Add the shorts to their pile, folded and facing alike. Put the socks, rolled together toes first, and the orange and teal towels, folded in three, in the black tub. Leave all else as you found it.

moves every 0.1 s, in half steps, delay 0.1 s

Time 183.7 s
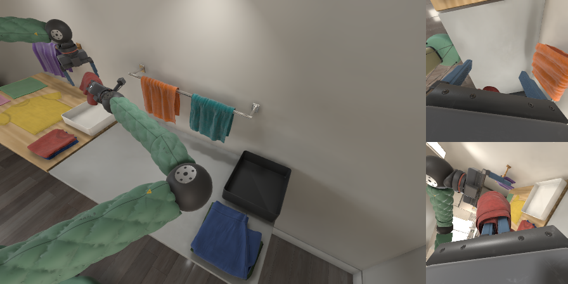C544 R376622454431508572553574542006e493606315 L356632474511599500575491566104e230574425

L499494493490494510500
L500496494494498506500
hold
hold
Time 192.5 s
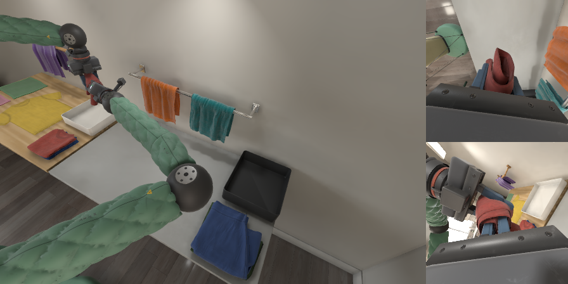C544 R377622453431508572553574542006e493606314 L374630455506600493572500569037e247568427

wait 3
R499498499500500500505
hold
hold
L500496497501500499497
hold
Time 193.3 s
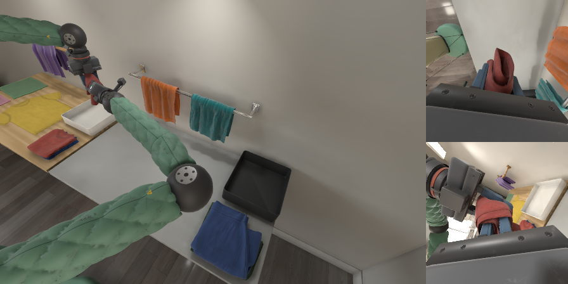C544 R377622453431508572553574542010e493607314 L374630455506600493572500569037e247568427

hold
L500496497500500500497
hold
L500498497
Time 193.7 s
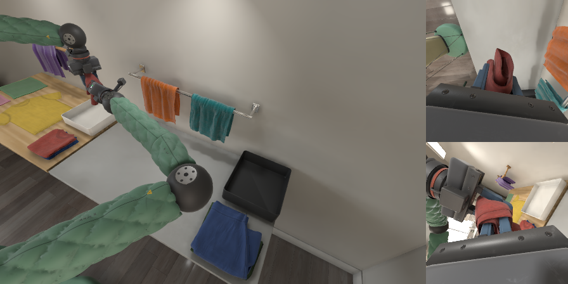C544 R377622453432508572553574542010e493606314 L374630455506600494572500569034e247568426

hold
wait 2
R497496497
R500496494
R502494490
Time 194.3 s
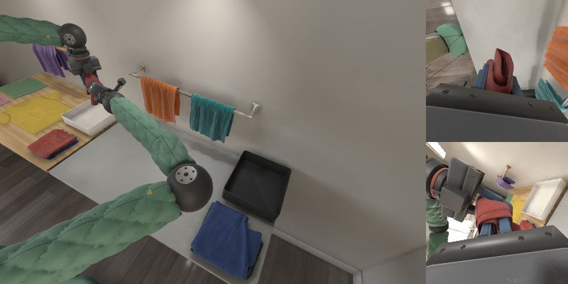C544 R377622453432508572553574542010e493606314 L374630455506600494572500569034e247568427

R503494489
R504494487 L499496499500500500497
R507494487
R509494486
